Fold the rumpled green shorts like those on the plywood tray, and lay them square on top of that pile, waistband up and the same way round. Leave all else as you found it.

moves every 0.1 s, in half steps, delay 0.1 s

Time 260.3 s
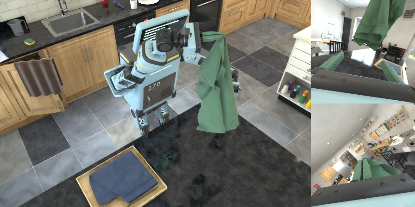C543 R558621479600494502505549413003e467686509 L592746525473493404404501527110e605785647

R504490492501504494500e514504505 L478504491490486500500e484526492
R504492492501504494500 L477504490491486502500e470550478
R502490493500504493500 L476502488490486500500
R502486496500504493500 L476502488490486500500
R504488495500504493500 L476502488490484500500
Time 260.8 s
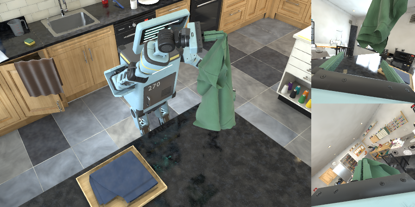C543 R559619477599488499505549413003e470687510 L586747522485484402401502515110e598795643

R505490496500504493500 L477502487490484500500
R504492495500502493500 L477504487491486502500
R502492493501502492500 L476504486490486503500
R504490495501502494500 L475504484488486501500
R504492495501504494500 L476502486491486502500
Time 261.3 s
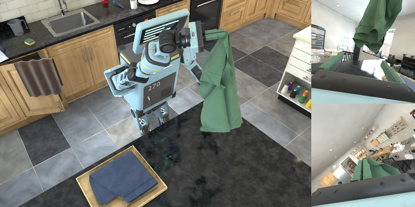C543 R560617475598482495505549413003e471687510 L579749518500474403400501499110e575814630

R502490499500504493500 L479500489493486500500
R502496496 L481504489494490499500
R500494497 L485502491496494501500
R501496502500500497500 L492500496498496501500
R501498502
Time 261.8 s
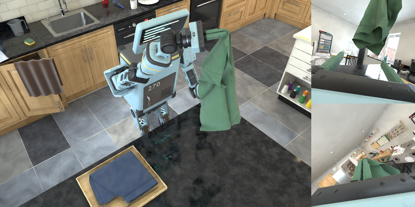C543 R560615474598479493504549413003e472687510 L574749515509469405400500491110e562818624

hold
hold
L500500500
hold
hold
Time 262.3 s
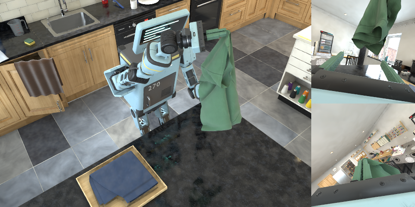C543 R560615474597479493504549413003e472688510 L574749515510469405401500490110e561819624

hold
hold
hold
hold
hold
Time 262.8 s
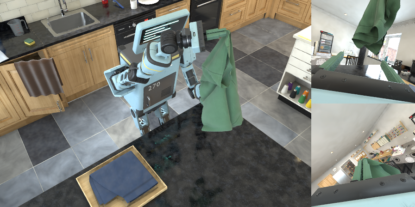C543 R560615474597479493504549413003e472688510 L574749515510469405401500490110e561819624

hold
hold
hold
hold
hold
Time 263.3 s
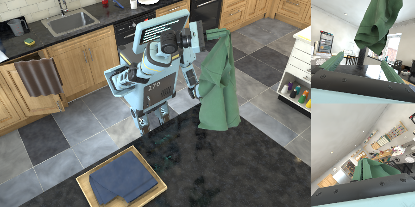C543 R560615474597479493504549413003e472688510 L574749515510469405401500490110e561819624

hold
hold
hold
hold
hold
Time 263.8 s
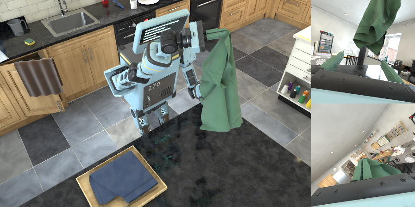C543 R560615474597479493504549413003e472688510 L574749515510469405401500490110e561819624

hold
hold
hold
hold
hold
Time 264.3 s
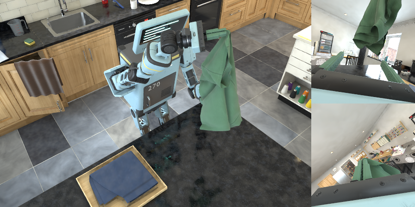C543 R560615474597479493504549413003e472688510 L574749515510469405401500490110e561819624

hold
hold
hold
hold
hold
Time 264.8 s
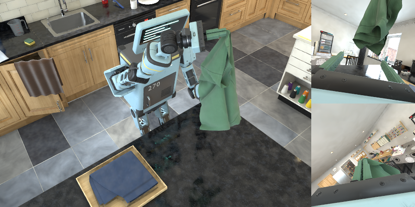C543 R560615474597479493504549413003e472688510 L574749515510469405401500490110e561819624

hold
hold
hold
hold
hold
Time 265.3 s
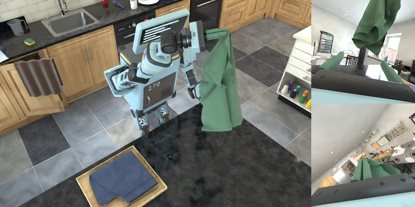C543 R560615474597479493504549413003e472688510 L574749515510469405401500490110e561819624

Le527492512
Le550482519
L500500500e557478522
Le555478518
Le553476517
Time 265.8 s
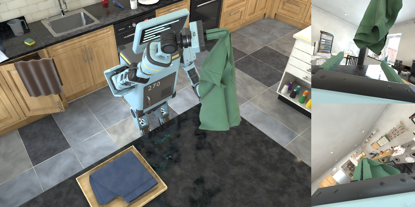C543 R560615474597479493504549413003e471688510 L574749515510469405401500489110e572815628

Le552474515
Le552470515
L500502500e551468514
L500502500e550466512
Le549462511
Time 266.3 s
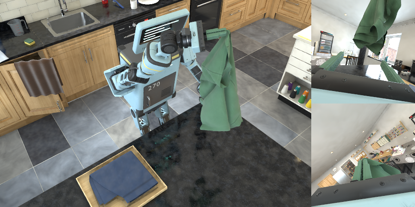C543 R560615474597479493504549413003e472688510 L574750515510469405401501489110e586807631

Le550458509
Le549456508
Le548452506
L500500500e548448503
Le547444502
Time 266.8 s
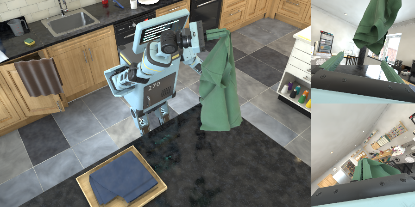C543 R560615474597479493504549413003e472688510 L574749515510469406401501489110e596797633

Le544442501
L500500500e542438498
Le538436496
L500502500501500502500e535436493
Le534434492
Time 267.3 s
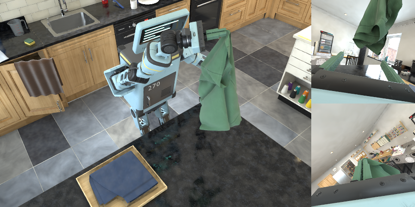C543 R560615474597479493504549413003e471688510 L574749515510469406401501489110e609778632

Le528438491
L501500502e516458495
Le506484498
hold
hold
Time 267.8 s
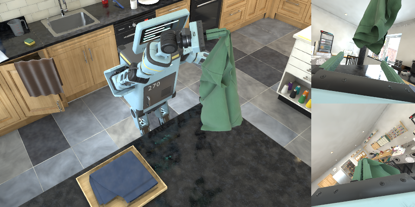C543 R560615474597479493504549413003e471688510 L574749515510469406401501489110e613769631

hold
hold
hold
hold
L510500500500506500500
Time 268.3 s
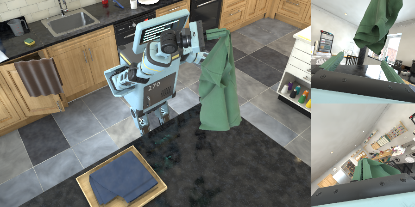C543 R560615474597479493504549413003e472688510 L574749515510469405401501489110e613769631

L523500500503512500500
L537498499503516500500
L544496499503520500500
L548498496506524501500
L546498495506524498500
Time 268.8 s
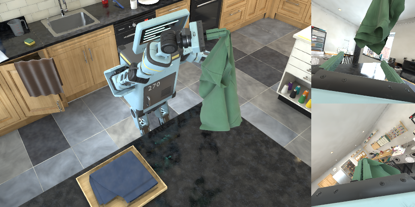C543 R560615474597479493504549413003e472688510 L582749515497471404400500503110e614766638

L534498494504520499500
L520500497503512500500
L508498494502510499500
L496490488500514497500
L503492490502512499500
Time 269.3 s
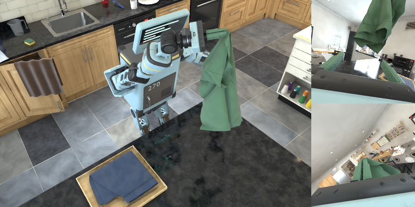C543 R560615474597479493504549413003e471688510 L588748513480474405402501520110e610776640

L525504496504506499500e450590478
L535504493507512500500e452576464
L531502484506520501500e467546450
L517496477504526499500e483514442
L512494473505526496500
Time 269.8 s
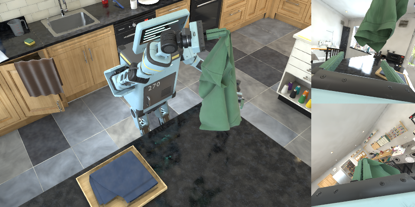C543 R560615474597479493504549413003e472688510 L595749510468479407405500532110e601791633

L511494471505526496500
L511496469505526496500
L510496467506524498500
L510496467506524498500
L510496467505524496500
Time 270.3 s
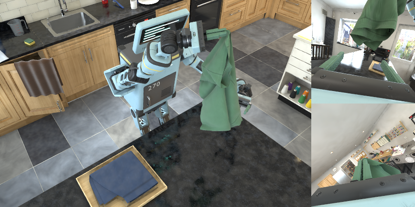C543 R561615474597479493504549413003e471688510 L597748502446484417416500554110e601787616

L510494470503520498500
L508496474503516498500
L507498482503512498500
hold
hold
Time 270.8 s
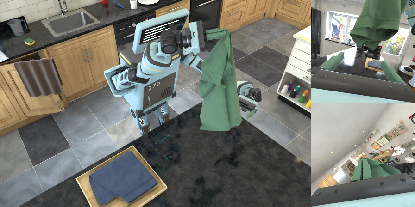C543 R560615474597479493504549413003e471688510 L599746495433487427426500567110e601776601

hold
L500500500
hold
hold
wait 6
L499504498496496498460
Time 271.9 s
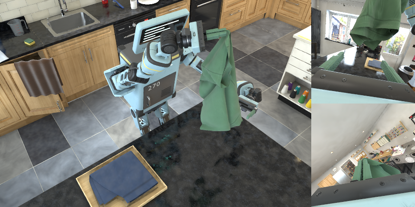C543 R560615474597479493504549413003e471688510 L599747495433488426426500567110e601776601

L498506497492492496460
L496510495487488493460
L495512494484484489500
L495516491481482489500
L494514489480480487500
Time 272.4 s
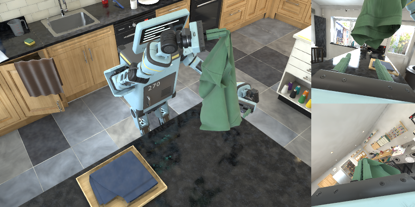C543 R560615474597479493504549413003e471688510 L598749494439485422421510560066e599781603

L494514489480480487500
L494512489480480487500
L494512489480480487500
L494510489480480487500
L494510489480480487500
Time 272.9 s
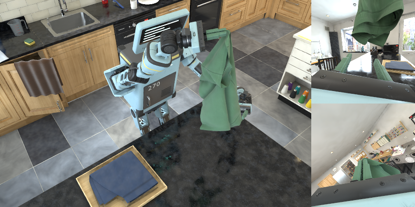C543 R560615474597479493504549413003e471688510 L597753491453475415413531539066e592792605

L493508490479480489500
L494506489479480489500
L493506488480480487500
L493504488480480487500
L493502490480480487500
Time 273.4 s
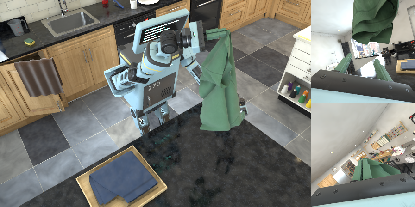C543 R560615474597479493504549413003e471688510 L595755488466464413413546515066e582799602

L493502490480480487500
L491500489480480487500
L493500488480480487500
L493498488480480487500
L491496489480480487500
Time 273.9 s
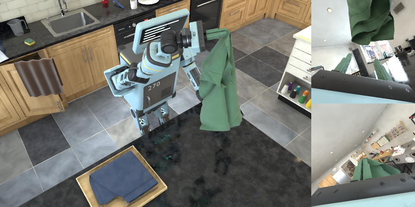C543 R560615474597479493504549413003e471688510 L593755484477451416419557489066e570804596

L491494489480480487500
L491496489480480487500
L491496489480480487500
L491494489479480486500
L490492487479480486500
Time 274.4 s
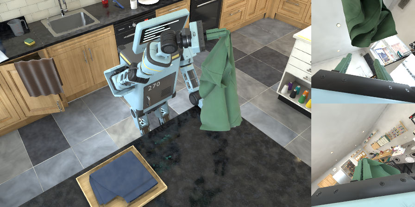C543 R560615474597479493504549413003e471688510 L591754482484440422429562467066e560804589

L490492487480480487500
L489494486480480487500
L489492486480480487500e485478471
L489490486480480487500e496478475
L489490486480480487500e502474476
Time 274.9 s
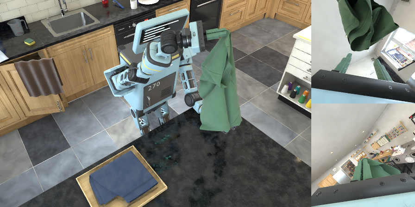C543 R560615474597479493504549413003e471688510 L587752478490426433446560441066e552798579

L489490486480480487500e505470474
L489488486480482487500e510468474
L489490489484482489500e513470477
L490490490487486493500e511470481
L492490493490490493500e511472484
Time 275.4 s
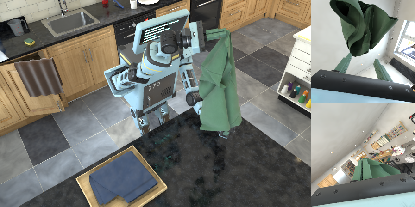C543 R561616474597479493504549413003e472688510 L585750474492417444463554425066e554791574

Le507486490
L500500500499498498500
hold
L500500500
hold
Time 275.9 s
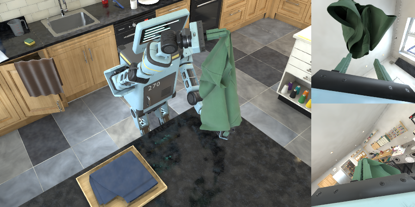C543 R560615474597479493504549413003e471688510 L584748474492415448468552420066e555788572

hold
hold
hold
hold
hold
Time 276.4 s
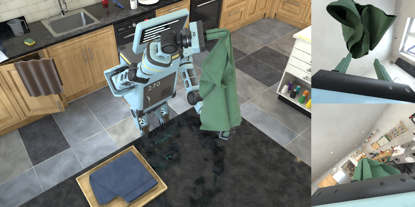C543 R560615474597479493504549413003e471688510 L584748473492415448468552420066e555788572

hold
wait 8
L498496494500500500486
L499492488
L497486482
L497484480
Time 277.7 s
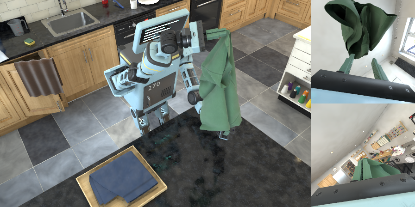C543 R560615474597479493504549413003e471688510 L583747471492415448468552420052e556784570

L497480477
L499476478
L499474478
L500474480
L499472483
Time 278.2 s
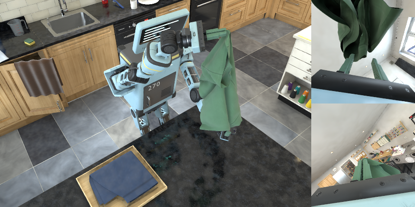C543 R560615474597479493504549413003e471688510 L583741465492415448468552420052e559773565

L501474484e510460487
L501478489e510464490
L500484493e507472492
L500490497e505484496
Le502496499
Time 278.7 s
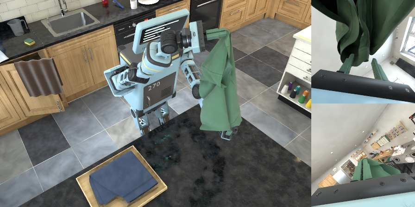C543 R560615474597479493504549413003e471688510 L582735463492415448468551420052e561765562

hold
hold
hold
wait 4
L500500500500500500460
L500500500500500500460
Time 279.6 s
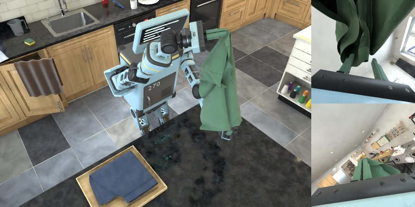C543 R560615474597479493504549413003e471688510 L583736463492415448468552421048e562765562

L500500500500500500460
L500500500500500500467
hold
hold
hold
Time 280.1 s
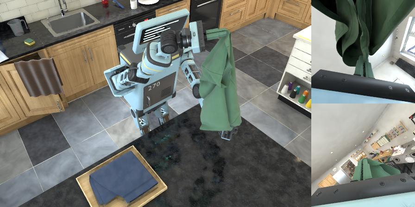C543 R560615474597479493504549413003e471688510 L583736463492415448468552421003e562764562

hold
hold
hold
hold
hold
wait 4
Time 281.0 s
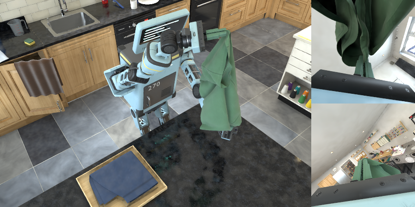C543 R560615474597479493504549413003e471688510 L583736463492415448468552421003e562764562

hold
hold
R500500500498500501500 L503496508501500494500
R499502498497502502500 L505490516503498490500
R496506498495504504500 L506484528503496485500
R492510496496506505500 L508478534503494480500
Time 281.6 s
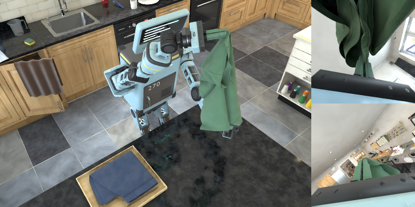C543 R560616474598480492503548412003e471687510 L584734465488416447472554421003e560772564

R489514496496506505500 L511474537504494476500
R491520495495506506500 L509472538506494475500
R491524495495506506500 L509472538506494475500
R490522497494506505500 L509472538506494475500
R491524495494508505500 L510470535506496475500
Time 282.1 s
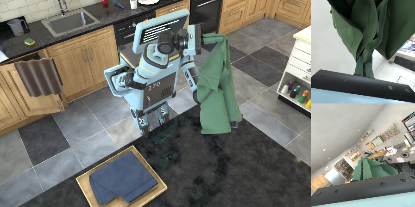C543 R558621473598486486494543410003e467693502 L587726476472424441491563423003e566786575

R491526495495508506500 L508470534505496474500
R488530494495506506500 L507468532505494474500
R488530494495506506500 L506470531506494475500
R488532494493508508500 L505470529506494475500
R489530496493508508500 L504468528505494474500
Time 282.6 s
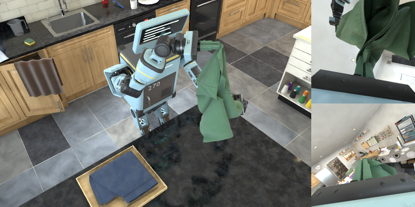C543 R555629471598491480484537409003e462699496 L589718484459436435510567427003e579785582

R488534494495506506500 L505468526505494474500
R488534494495506506500 L504468525506494475500
R487536493495508506500 L501466522506494475500
R486536495495508506500 L500466520506494475500
R486536495495506506500 L499466518506494475500
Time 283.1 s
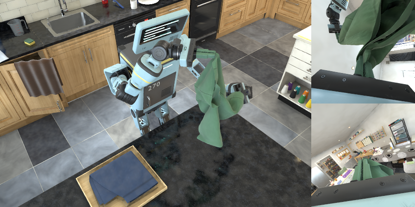C543 R552638470596496474477532408003e457704491 L590710490450449430529567431003e588780587

R487538493493508508500 L498466517506494475500
R487538493493508508500 L498466514506494475500
R485540494495506506500 L497464512506494475500
R485542494496504508500 L497464510506494475500
R485544494497504512500 L496464508505494474500
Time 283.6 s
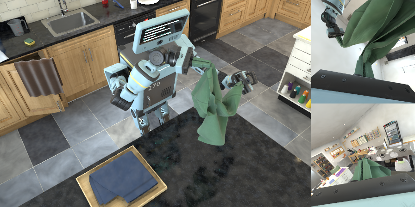C543 R548649468595501468469526409003e450709487 L590701494444466425547561437003e598770592

R485546494498504514500 L495464506505494474500
R484548495497504512500 L493462508506492475500
R484554495497502512500 L495460509506492475500
R482556493500502513500 L493458508506494475500
R484558492500504513500 L495458506506494475500
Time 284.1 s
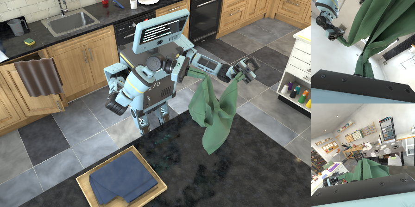C543 R543664466593513465463520409003e442715483 L588689496442486420566550444003e605752594

R484560492498504514500 L495458506506494475500
R481564492498502514500 L494458505506494475500
R480564493498502514500 L494456505506494475500
R481568492499502511500 L491456505505492474500
R482568493499504511500 L491454505505492474500
